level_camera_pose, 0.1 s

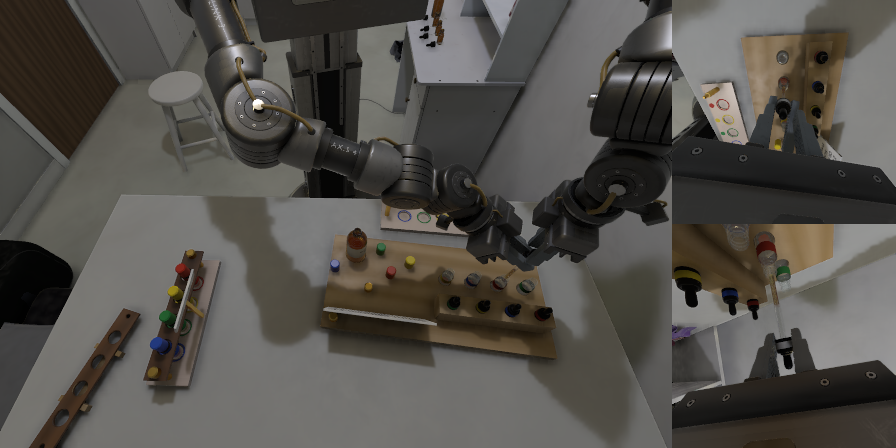R 337 517 257, 78 53 -33, 39 0 92, 20. L 339 484 255, 0 100 0, -40 0 -92, 26. Base. Camera 666, -1 84 54, 100 1 0
R584629314578553467539500592020 L585621314500600500460500408026 B500500500

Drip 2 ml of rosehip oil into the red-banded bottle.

R584629314578553467539500592000
